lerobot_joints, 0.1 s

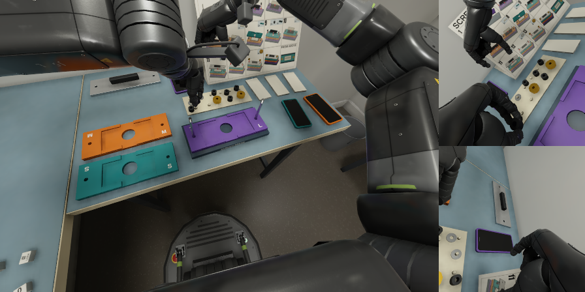R joints 112 32 -84 74 103 -62 -28, 657 -99 139, 20 -2 -98, 40 91 6, 42, tips 15 7 126, 16 86 128, 6 43 71, -10 40 63, -21 39 57. L joints 121 20 -88 112 -108 82 -102, 483 -27 123, 0 0 -100, -96 27 0, 13, tips 15 -31 124, 24 -60 125, 6 -59 125, -10 -42 58, -21 -41 52. Torso joints 145. Base. Camera 179 -17 401, 47 -13 -87, -20 -98 4
{"right_j1.pos": 112.2, "right_j2.pos": 32.2, "right_j3.pos": -83.9, "right_j4.pos": 73.8, "right_j5.pos": 102.7, "right_j6.pos": -61.5, "right_j7.pos": -28.3, "right_grip.pos": 44, "right_thumb_x.pos": 15.3, "right_thumb_y.pos": 7.2, "right_thumb_z.pos": 126.4, "right_index_x.pos": 15.6, "right_index_y.pos": 85.5, "right_index_z.pos": 127.5, "right_middle_x.pos": 6.2, "right_middle_y.pos": 43.4, "right_middle_z.pos": 70.7, "right_ring_x.pos": -9.9, "right_ring_y.pos": 40.4, "right_ring_z.pos": 63.0, "right_little_x.pos": -21.4, "right_little_y.pos": 39.1, "right_little_z.pos": 57.0, "left_j1.pos": 120.6, "left_j2.pos": 20.5, "left_j3.pos": -88.4, "left_j4.pos": 111.7, "left_j5.pos": -108.1, "left_j6.pos": 82.5, "left_j7.pos": -101.9, "left_grip.pos": 14, "left_thumb_x.pos": 15.1, "left_thumb_y.pos": -31.3, "left_thumb_z.pos": 124.5, "left_index_x.pos": 23.7, "left_index_y.pos": -59.8, "left_index_z.pos": 125.4, "left_middle_x.pos": 6.2, "left_middle_y.pos": -59.1, "left_middle_z.pos": 125.3, "left_ring_x.pos": -10.3, "left_ring_y.pos": -41.9, "left_ring_z.pos": 57.9, "left_little_x.pos": -21.4, "left_little_y.pos": -41.4, "left_little_z.pos": 52.3, "t1.pos": 145.2, "forward.pos": 0.0, "left.pos": 0.0, "turn_left.pos": 0.0}

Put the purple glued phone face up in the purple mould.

{"right_j1.pos": 107.9, "right_j2.pos": 26.4, "right_j3.pos": -82.2, "right_j4.pos": 68.6, "right_j5.pos": 102.5, "right_j6.pos": -59.0, "right_j7.pos": -41.1, "right_grip.pos": 61, "right_thumb_x.pos": 15.3, "right_thumb_y.pos": -4.8, "right_thumb_z.pos": 124.3, "right_index_x.pos": 15.6, "right_index_y.pos": 98.5, "right_index_z.pos": 125.5, "right_middle_x.pos": 6.2, "right_middle_y.pos": 43.5, "right_middle_z.pos": 74.0, "right_ring_x.pos": -9.9, "right_ring_y.pos": 40.4, "right_ring_z.pos": 65.0, "right_little_x.pos": -21.4, "right_little_y.pos": 39.1, "right_little_z.pos": 59.1, "left_j1.pos": 122.6, "left_j2.pos": 25.7, "left_j3.pos": -84.1, "left_j4.pos": 120.1, "left_j5.pos": -102.6, "left_j6.pos": 82.4, "left_j7.pos": -106.0, "left_grip.pos": 0, "left_thumb_x.pos": 15.3, "left_thumb_y.pos": -38.3, "left_thumb_z.pos": 123.0, "left_index_x.pos": 23.3, "left_index_y.pos": -57.1, "left_index_z.pos": 125.0, "left_middle_x.pos": 6.0, "left_middle_y.pos": -55.5, "left_middle_z.pos": 123.6, "left_ring_x.pos": -10.6, "left_ring_y.pos": -42.0, "left_ring_z.pos": 58.7, "left_little_x.pos": -21.2, "left_little_y.pos": -41.0, "left_little_z.pos": 52.7, "t1.pos": 145.1, "forward.pos": -0.1, "left.pos": 0.0, "turn_left.pos": 0.0}
